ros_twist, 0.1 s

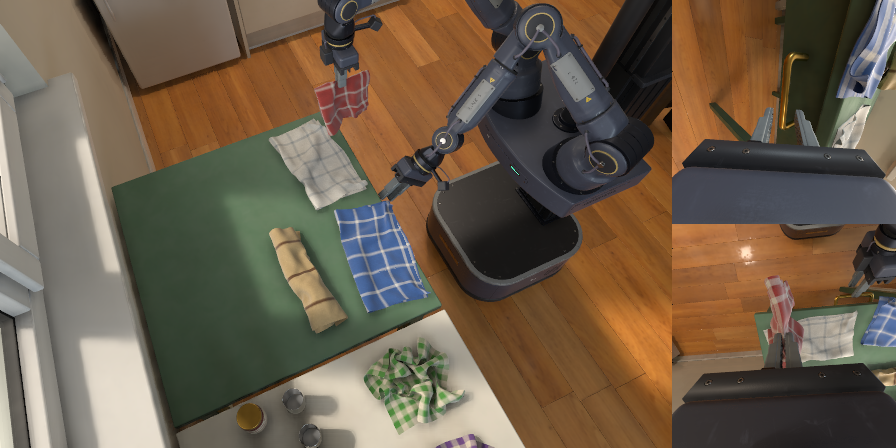R 570 -242 988, 0 0 -100, 0 100 0, 4. L 536 -19 746, 71 0 -70, 70 0 71, 31. Base. Camera 920 570 1867, -17 -45 -88, -91 41 -3

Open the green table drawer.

right_twist: {linear: {x: 0.000, y: 0.000, z: 0.000}, angular: {x: 0.00, y: 0.00, z: 0.00}}
right_gripper: {position: 0.006}
left_twist: {linear: {x: 0.017, y: -0.003, z: -0.010}, angular: {x: 0.00, y: 0.00, z: 0.00}}
left_gripper: {position: 0.035}
cmd_vel: {linear: {x: 0.000, y: 0.000}, angular: {z: 0.00}}
